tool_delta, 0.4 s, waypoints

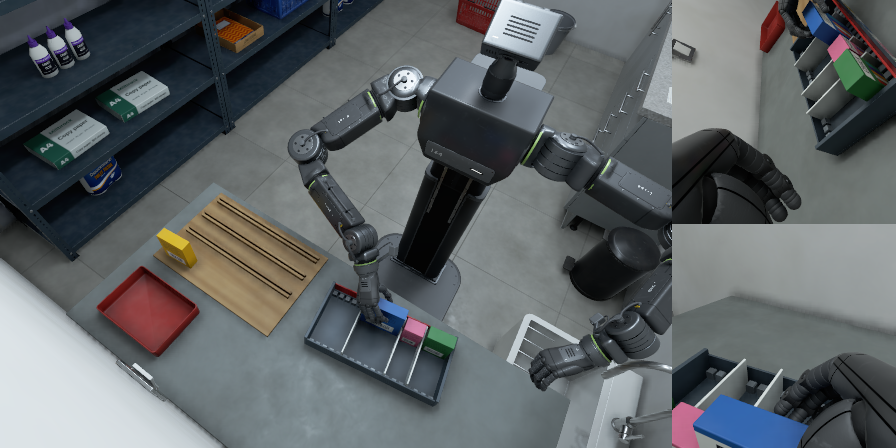R 194 1000 413, 59 78 -23, -35 -1 -94, 43, tips 12 12 105, 17 67 106, 3 66 105, -10 67 102, -23 69 92. L 511 905 226, -6 94 -34, 100 4 -8, 13, tips 13 -26 105, 18 -51 105, 3 -52 105, -11 -52 102, -23 -54 92. Base. Camera 1121, 5 83 56, 100 -6 0

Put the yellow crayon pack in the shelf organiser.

R546490438500500500499t500500499i500500500m500499501r500500500l499500500 L500500500500500500499t500501500i500500500m500499500r500500500
